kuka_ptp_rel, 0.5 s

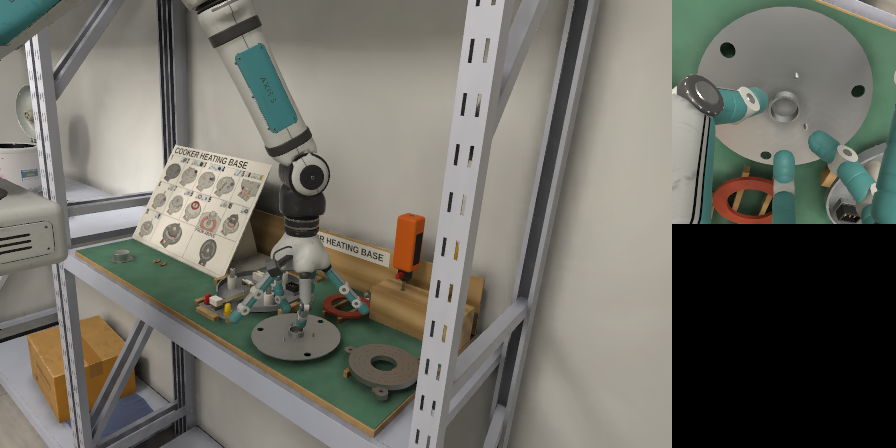R joints 28 38 113 0 29 -81, 485 -222 75, 0 0 -100, 60 80 0, 43, tips 0 -32 147, 113 -36 129, 16 23 147, -16 23 147, -113 -37 129. Torso joints 839. Base. Camera -56 -703 451, 77 58 -28, 62 -78 6

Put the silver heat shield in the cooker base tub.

GRIP(28.1)
SET_thumb({thumb_x 0.0, thumb_y 2.6, thumb_z -1.8})
SET_middle({middle_x -1.9, middle_y -3.7, middle_z -1.3})
SET_ring({ring_x 2.5, ring_y -3.5, ring_z -1.7})
